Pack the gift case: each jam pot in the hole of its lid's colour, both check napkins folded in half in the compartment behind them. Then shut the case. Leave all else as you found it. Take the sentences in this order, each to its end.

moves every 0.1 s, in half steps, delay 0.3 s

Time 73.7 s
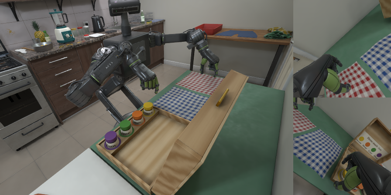C533 R502595414500600500582500443041t515509625i515585625m506544575r490540566l478539560e425583391 L586599455500600500429500570041t515492625i515415625m506457574r490460566l479461559e582566547

R589512561500494500500e606480512 L522508559500510500500
R589510561500494500500 L522506559500510500500
R589510561501494498500 L520508556500508500500
R587510559501494498500 L520508556500508500500
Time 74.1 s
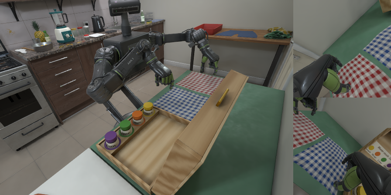C533 R521598426499600500584501446041t515508624i515585625m506544575r490540566l478539559e449578392 L591601467500600500434500575041t515492625i515415625m506457574r490460566l479461559e582569561

R587512559501494498500 L519508555502508501500
R587512559501492498500 L519510554502508501500
R588510557 L517512548500508500500
R586510556498494499500e576490555 L517514547500508500500
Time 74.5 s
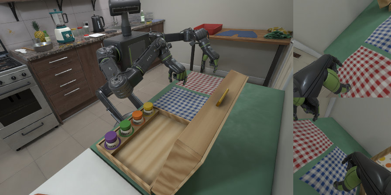C533 R541601439499600500586501450041t515508624i515585625m506544575r490540566l478539559e471579399 L595603480499600500439499579041t515492625i515415625m506457574r490460566l479461559e580570574

R584514555499494497500e567494556 L513516541500506500500
R577520551501494498500e557500554 L508518526
R561526538 L502518513501502498500
R531528520501498498500 L500516506
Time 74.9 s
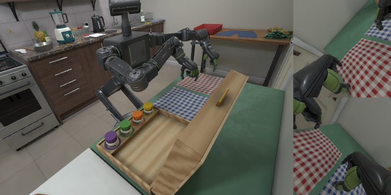C533 R561604451499600500589501454041t515508624i515585625m506544575r490540566l478539559e487578411 L599607490499600500443499582041t515492625i515415625m506457574r490460566l479461559e576571584

R509526505 L499512502
R500516500 L497508501
R498506499 L497504501500500500500
hold
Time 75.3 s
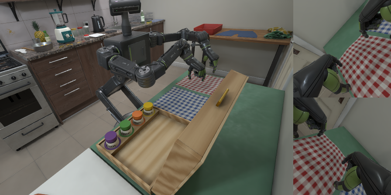C533 R570610457499600500590501456041t515508624i515585625m506544575r490540566l478539559e493580417 L600611492500600501444499583041t515492625i515415625m506457574r490460566l479461559e575572586

hold
hold
hold
hold
R496496501 L497496497
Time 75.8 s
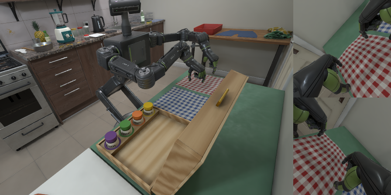C533 R570611457499600500590501455041t515508624i515585625m506544575r490540566l478539559e493581417 L600612492500600501444499583041t515492625i515415625m506457574r490460566l479461559e575573586

hold
L497496497
R496498499
hold
Le499490504
R496510494 L496510501
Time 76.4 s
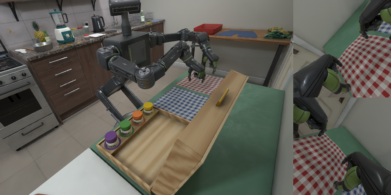C533 R569611457499600500590501455041t515508624i515585625m506544575r490540566l478539559e493581417 L600611491500600501444499583041t515492625i515415625m506457574r490460566l479461559e575573586

R492526487 L494524500
R491540484 L492536499
R492538487 L492534497
R494532492 L494530500
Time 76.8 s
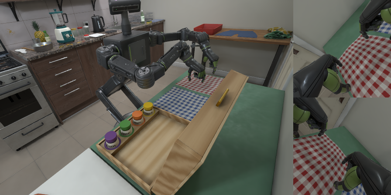C533 R569613456499600500590501455041t515508624i515585625m506544575r490540566l478539559e491582416 L600613491500600500444499583041t515492625i515415625m506457574r490460566l479461559e575572586

R495526496 L496522501
R496514499 L497512501
hold
hold
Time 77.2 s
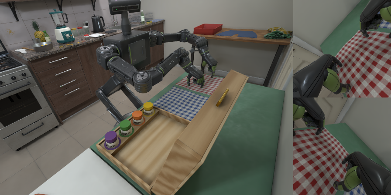C533 R568621453499600500590501455041t515508624i515585625m506544575r490540566l478539559e489586415 L599620491500600501444499583041t515492625i515415625m506457574r490460566l479461559e575574586

R498508499t500499500 L498508499
Li501500501
R498510499
hold
L497510501i501499500
Lt500497500i500503500r500500499
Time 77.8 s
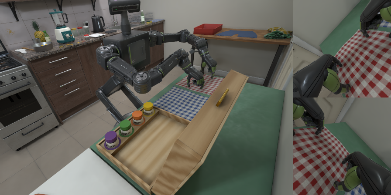C533 R568621454499600500590501455041t515509624i515585625m506544575r490540566l478539559e489587415 L599620491500600500444500583041t515492624i514415625m506457574r490460566l479461559e575574586

Rt500505500i500495500 Lt501490499i501510499m500500498r500500498l500500498
Lt501480498i502520498m500500497r500500497
Lt502471496i503528495m500500497r500500497l500500497
Lt502471495i503528494m500500497r500500497
Ri500495500 Lt502474494i502521494m500500497r500500497l501500498
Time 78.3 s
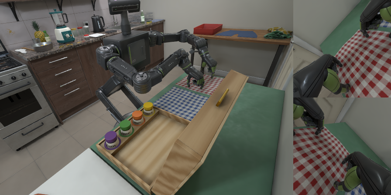C533 R568621454499600500590501455041t515509624i515585625m506544575r490540566l478539559e489587415 L599621491500600500444500583035t515488624i515420625m506456572r490460564l479461558e575574586

L501506496t502478494i501513497m500500497r500500497l501499498
Rt501506500i501494500m500500499r500500499 Lt502485496i501509498m500500497r500500497l500499498
Rt502517499i502484499m500500497r500500497l501500498 Lt501486495i501510497m500500497r500500497l500500498
Rt502528496i503474496 Lt502484495i502512496m500500497l500500498
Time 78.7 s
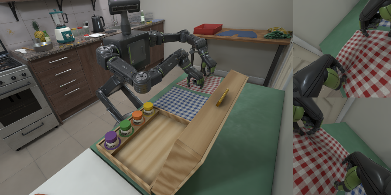C533 R568621454499600500590501456040t514509624i514584625m506544575r490540566l478539559e489587415 L599621491500600501444499583000t516463621i518447620m506457568r491460561l479460555e575575586

Rt502531495i503473495m500500497r500500497l501501497 Lt501483494i502513495m500500497r499499498l500499498
R499510497500500500500t502531493i502479494m500500497r500500497 Lt502482493i503514494m500499498
R501508496t502525493i501487496m500500497r500500497l501500498 Lt501481493i502516494l500499499
Rt502518495i501490497m500500497r500500497l500500498 Li501516493m500499499r500499499l500499499
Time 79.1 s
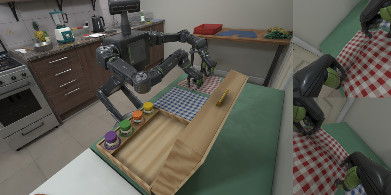C533 R567621454499600500590501456014t515523623i517560622m506544571r490540563l479539557e489587415 L599621491500600500444500583000t516462622i517447622m506456564r490460558l479460553e575575586

Ri501491497m500500497r500500497l500500498
Rt501513496i501489496m500500497l500500498 Lt501480492i494514493r500499499
Rt501513496m500500497r500501497l500501498 Lt502482493r500498499
R499494497t501511497i502490497m500500497l500501498 L501494503t502485494i496513494
